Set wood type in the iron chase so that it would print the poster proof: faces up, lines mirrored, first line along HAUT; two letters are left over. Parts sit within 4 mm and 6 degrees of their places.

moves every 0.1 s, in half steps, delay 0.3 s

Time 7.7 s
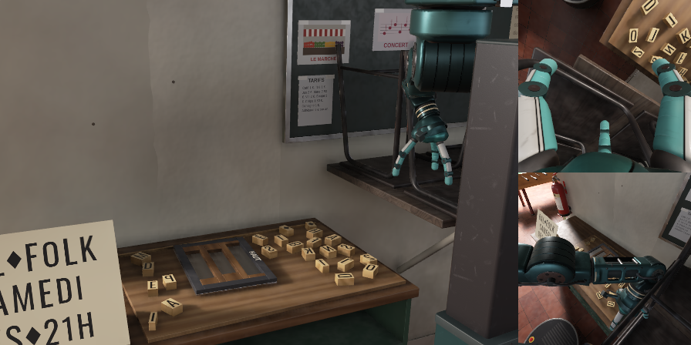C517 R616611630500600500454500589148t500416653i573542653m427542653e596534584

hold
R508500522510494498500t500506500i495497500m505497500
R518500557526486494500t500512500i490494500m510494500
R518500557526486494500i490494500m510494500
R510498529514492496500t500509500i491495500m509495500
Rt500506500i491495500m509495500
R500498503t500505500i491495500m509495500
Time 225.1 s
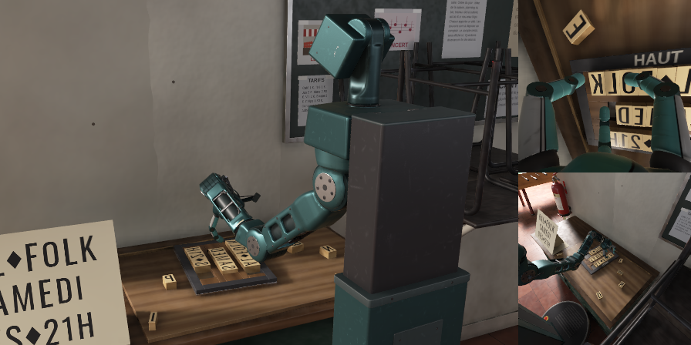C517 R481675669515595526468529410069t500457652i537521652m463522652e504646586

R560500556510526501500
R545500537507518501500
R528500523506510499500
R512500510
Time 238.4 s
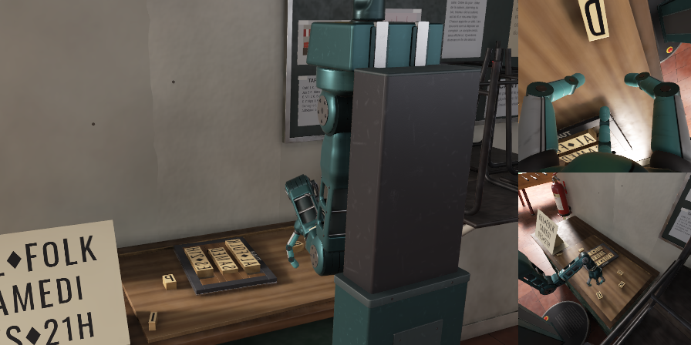C517 R539676616501600490440493421069t500457653i537521652m463521653e541636546

R541500495494514495500
R518500497
hold
hold
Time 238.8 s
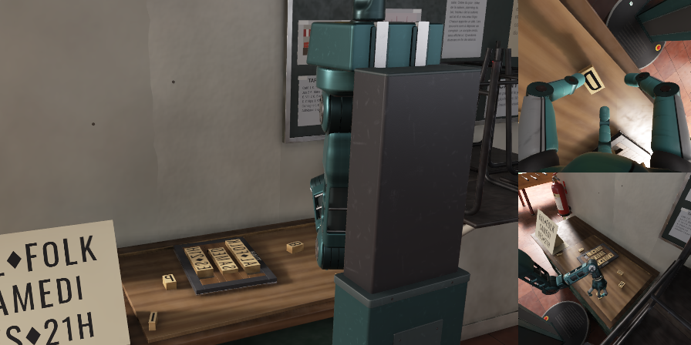C517 R559676613502598479423488438069t500457653i537521652m463521653e543635551

hold
hold
R500512500500502500500
R497524500
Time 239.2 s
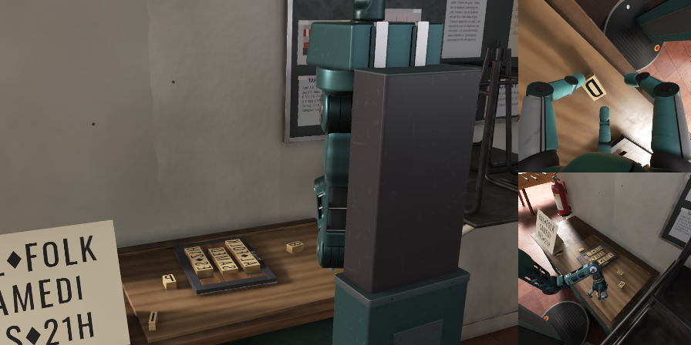C517 R561676613503597478421489440069t500457653i537521652m463521653e544635551

R497530500500502500500
R498528499500502500500
R500522500
R500516500t500503500i498499500m503498500
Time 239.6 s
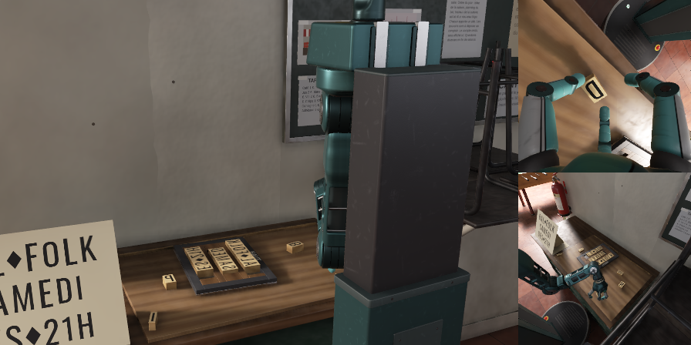C517 R561679613503597478420489440069t500457653i537521652m463521653e544635551

Rt500509500i493496500m508496500
R500504500t500512500i490494500m510494500
Rt500502499i497498499m503498499
R500500500t500502499i496498499m504497498
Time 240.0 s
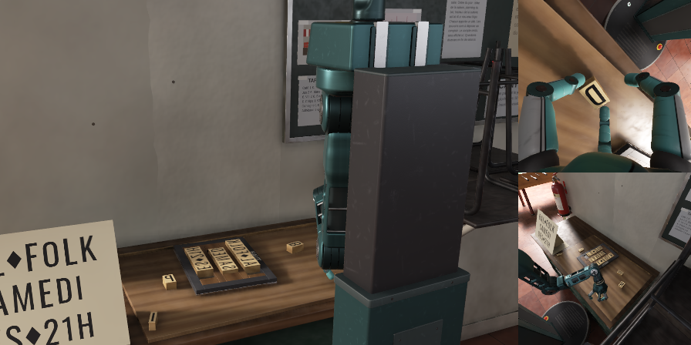C517 R561683613502597478420488441068t500458653i537521652m463521653e544636550

Rt500505499i496498499m507496498
Rm506497499
hold
hold
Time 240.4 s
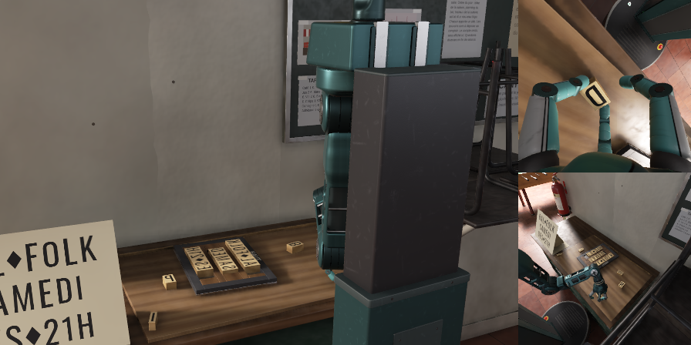C517 R561684613502597478420489441055t500464652i530517652m469518652e544636550

hold
R500498500
R500484500
R500468500
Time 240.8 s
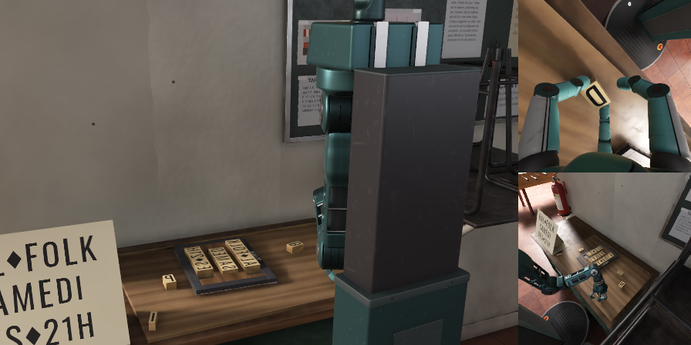C517 R561684613503597478420489441050t500465653i526515651m469518653e544636550

R494454501
R482450500498500499500
R456464503498498499500
R429484504500496497500
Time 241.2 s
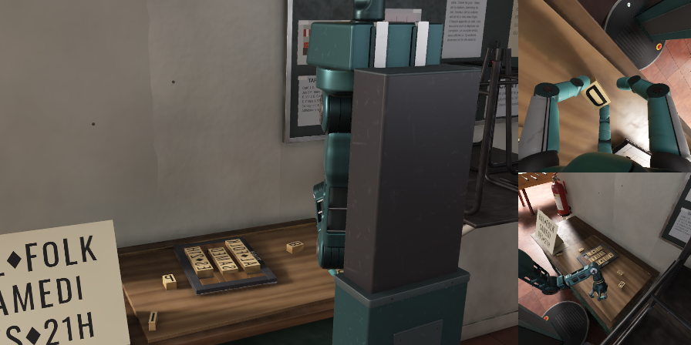C517 R561679613502597478420489441050t500465653i526515651m469518653e544635550

R404496503498494496500
R384498502498492496500
R372498503500492497500
R370500503500492497500
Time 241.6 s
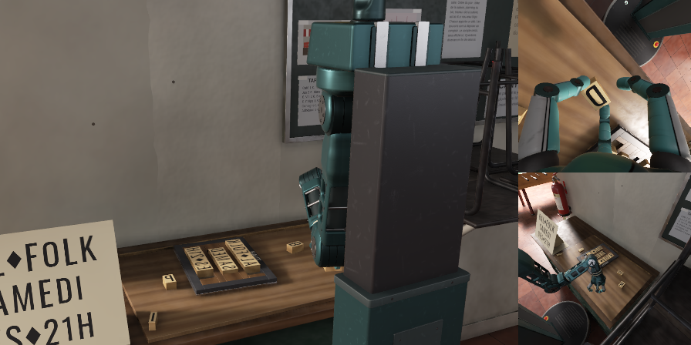C517 R552673613504597478421490440050t500465653i526515651m469518653e541635553

R371502502500490497500
R372500503500490497500
R371500502501490498500
R369500500501490498500
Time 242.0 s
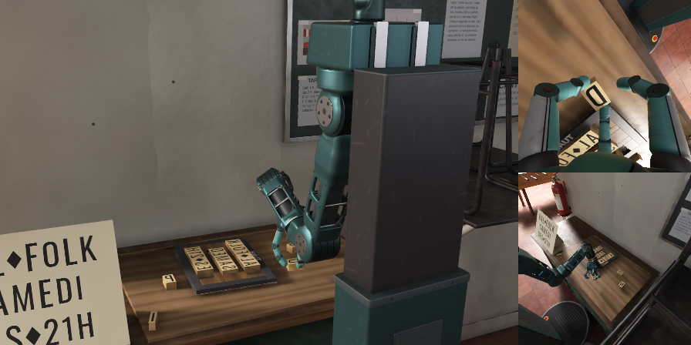C517 R526673613509597478424493435050t500466653i526515651m469518653e533633557

R371500499501492498500
R372498500503494497500
R378498500503494497500
R385498500501494498500
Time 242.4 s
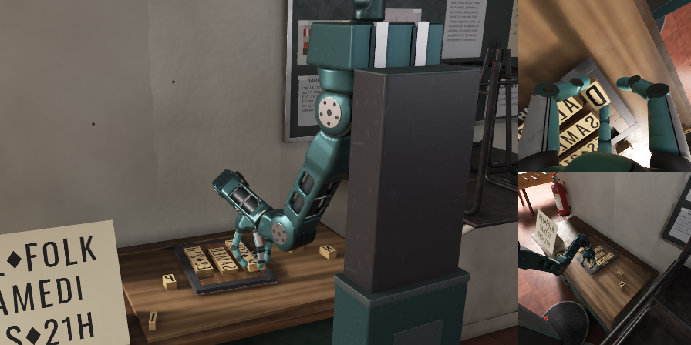C517 R494673613515597480430496429050t500466653i526515651m469518653e519628563

R413500498501496498500
R440504497
R469508497
R487508500
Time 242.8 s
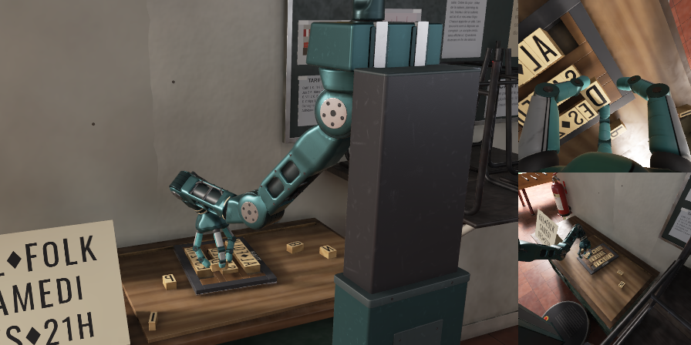C517 R469673613519597482433499426050t500466653i526515651m469518653e500617569

hold
hold
hold
R501500498500498500500
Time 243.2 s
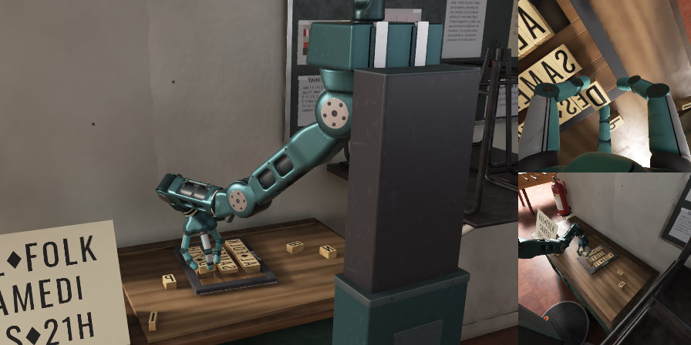C517 R463674612519597482433499426050t500466653i526515651m469518653e493610571

hold
R500500500
hold
hold
R502504501
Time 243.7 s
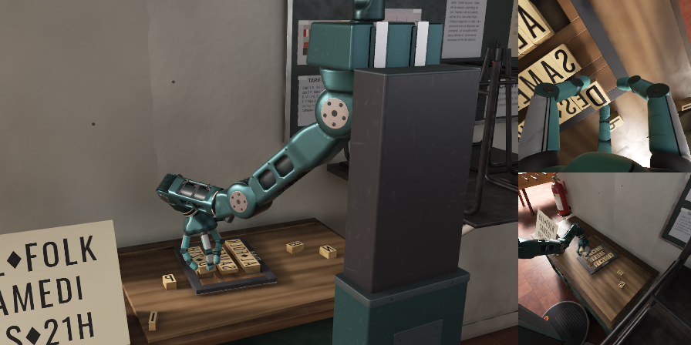C517 R463674612519597482434499425050t500466653i526515651m469518653e493611570

R500510503500498500500
R500512503
R500512503
R499510504
R498510506
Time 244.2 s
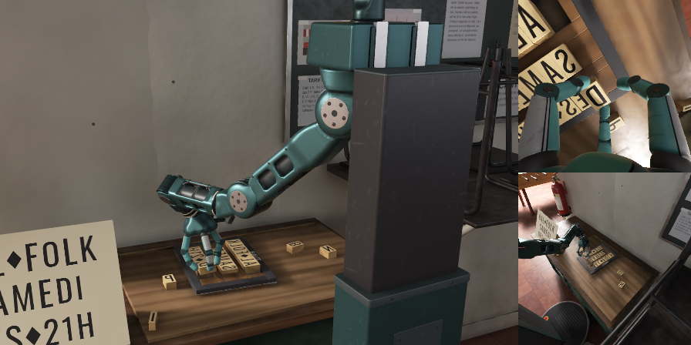C517 R463675612519597482434499425050t500466653i526515651m469518653e493611571

R499510504
R500510500
R498506499
R497502500
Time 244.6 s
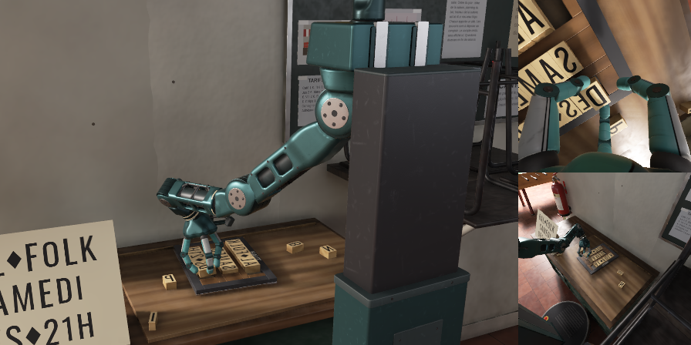C517 R462678613519597482435499424050t500466653i526515651m469518653e492609572

R498502499498500506500
R500504500498500512500
R504506501496500515500
R506506502494500516500
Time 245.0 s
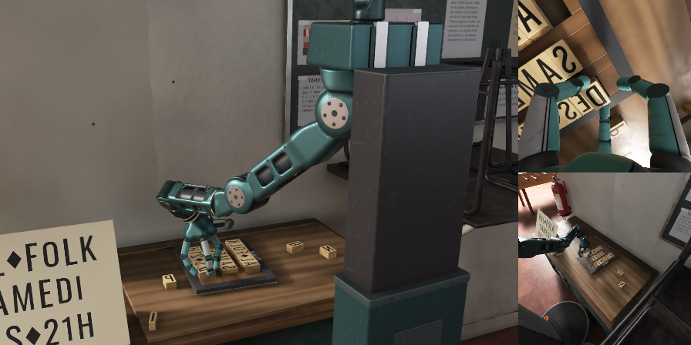C517 R462679613519597482435499424050t500466653i526515651m469518653e491608572

R504508501497500510500
R503508500
R502506501
Rt500504499m504498499
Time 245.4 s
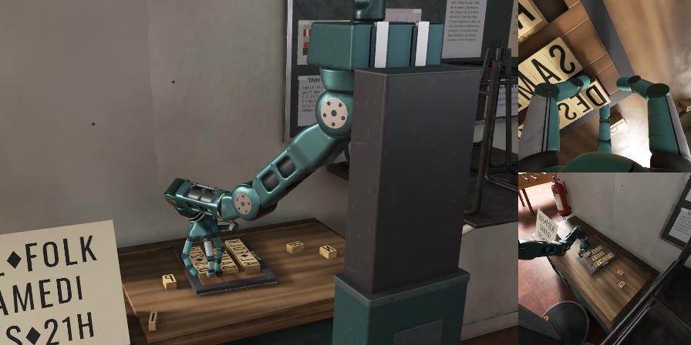C517 R462680613511597480435492425050t500465653i526515651m470518653e497613571

Rt500501500m501499500
Rt500499500m499500500
Rt500498500i501501500m499501500
Rt500498500i502501500m498501500
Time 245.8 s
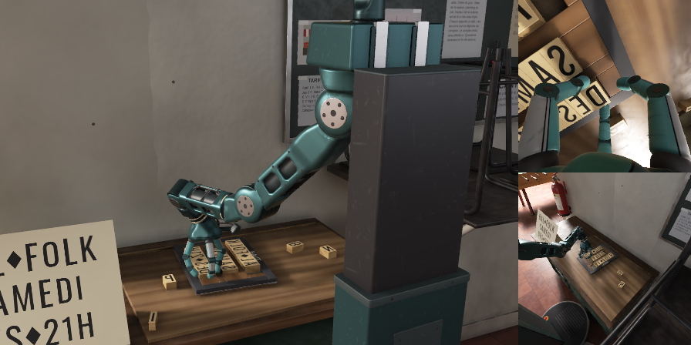C517 R463681613508598479435489425050t500465653i526515651m469518653e498614571

Rt500497500i503502500m497501500
Rt500496500i503502500m497502500
Rm497502500
Rt500497500m497502500
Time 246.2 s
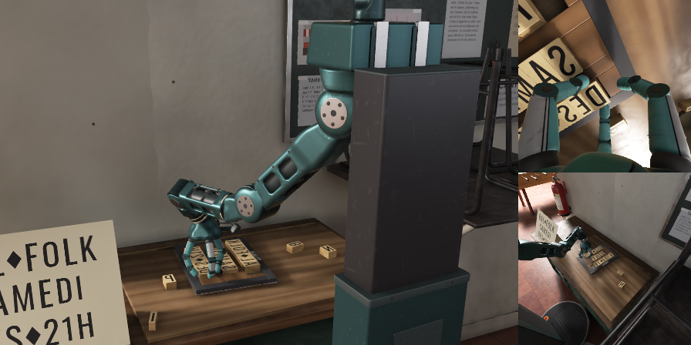C517 R463681614508598479435489425052t500464653i527515651m468518653e498614571

Rt500497500
Rm497502500
Rm497502501
hold
Rt500501500i503502501m500500501
Rt500503500i500500501m503498500
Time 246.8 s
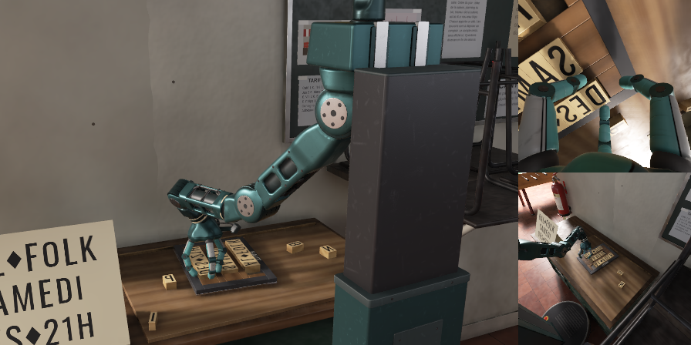C517 R463681614508598479435489425060t500459653i530517651m465520652e498614571

R500500500t500504499i498499500m504498499
R501490498t500501500i502501500m501499500
R502476501
R509472508502504501500
R520476519503508503500t500497500i504502500m497502500
R539488538506514502500t500495500i505503500m496502500
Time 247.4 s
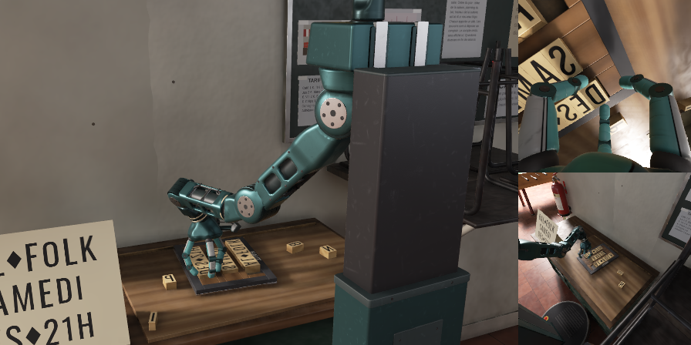C517 R463680614508598479435489425057t500462652i530518652m468519652e498614571

R556496555510520503500t500496500m496502500
R573500566516526506500
R581500575518530507500
R584502578518532507500
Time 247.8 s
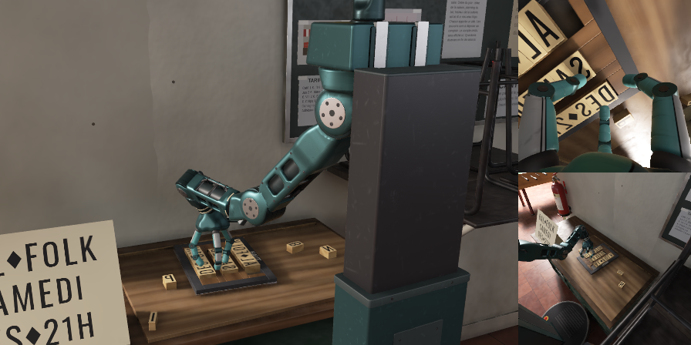C517 R469676620504598482430491430065t500459652i535520652m465520652e501616572

R585500579519530508500
R585500579518530510500
R584500578517530511500
R585500576517530511500
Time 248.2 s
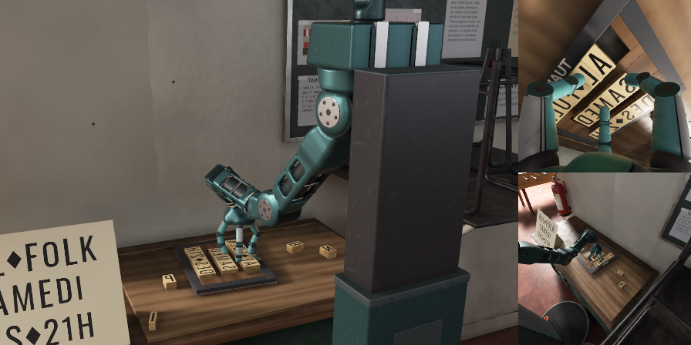C517 R484676634497600493417494444068t500458652i537521652m463521652e511619576

R587500577518530513500
R585500579518530513500
R583500575518530513500
R576498568515526513500
